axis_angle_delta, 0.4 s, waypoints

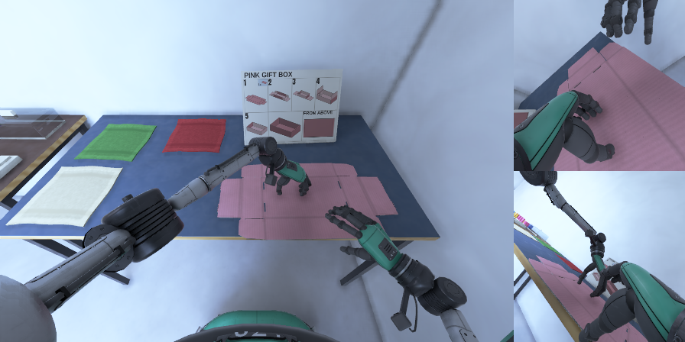R 340 -222 67, 59 49 -64, 49 41 77, 96, tips 15 -12 123, 21 106 124, 4 106 125, -13 107 122, -28 104 102. L 505 -118 29, 0 1 -100, -1 100 1, 60, tips 15 -9 124, 21 -84 125, 4 -84 125, -12 -85 122, -26 -84 111. Base. Head 0 44. Camera 111 0 575, 67 0 -74, 0 -100 0

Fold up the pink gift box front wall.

right position: 0.0 0.0 0.0; rotation: 0.20 0.60 0.78 0.1; thumb: 0.0 0.0 0.0
left position: 0.0 0.0 0.0; rotation: -0.64 -0.75 -0.14 0.1; gripper: 6.7; thumb: 0.0 0.5 0.0; index: 0.0 -0.8 -0.1; middle: 0.0 -0.3 0.0; ring: 0.0 0.0 0.0; little: -0.1 -0.3 -0.1
base: 0.0 0.0 0.0
head: 0.2 -0.1
